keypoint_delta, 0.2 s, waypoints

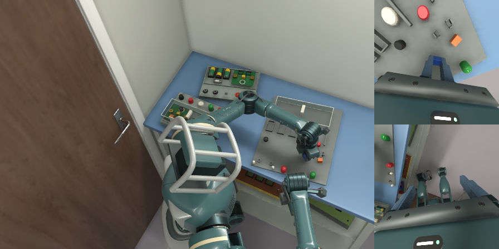R 165 1374 503, 0 100 0, 15 0 -99, 110. L 280 1586 804, 0 100 0, 30 0 -96, 18. Base. Camera 2477, -13 84 53, 99 15 0

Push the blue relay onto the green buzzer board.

R500500500 L493469514496501518506501483 B500500500
